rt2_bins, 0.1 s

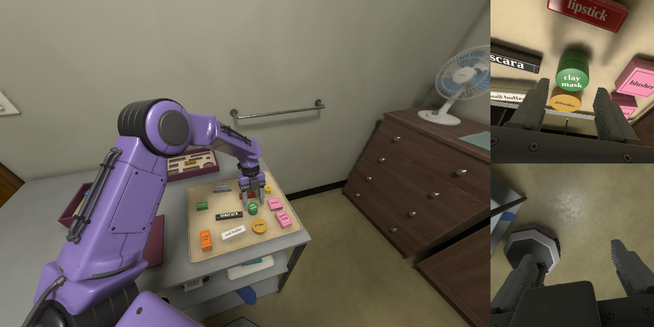R 486 -470 304, 0 0 -100, 0 -100 0, 94. L 501 160 65, -29 -24 -93, 64 -76 0, 56. Base. Camera 128 34 597, 70 31 -64, 40 -92 0

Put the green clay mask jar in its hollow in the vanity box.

0 128 128 128 128 128 128 0 128 128 123 128 128 128 103 128 128 128
